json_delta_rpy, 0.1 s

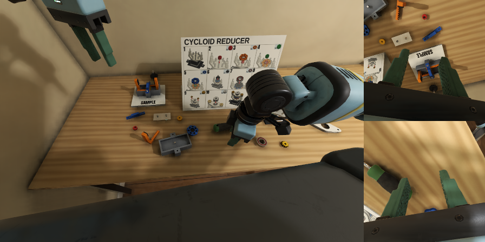R 366 -223 78, 1 0 -100, -86 51 0, 46. L 530 137 306, -1 1 -100, 59 81 0, 46. Base. Camera 196 -12 466, 56 -9 -82, -16 -99 0

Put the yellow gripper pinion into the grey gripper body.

{"right": {"position": {"x": -3.3, "y": -22.7, "z": -0.2}, "rotation": {"roll": 0.2, "pitch": -0.2, "yaw": -4.2}}}
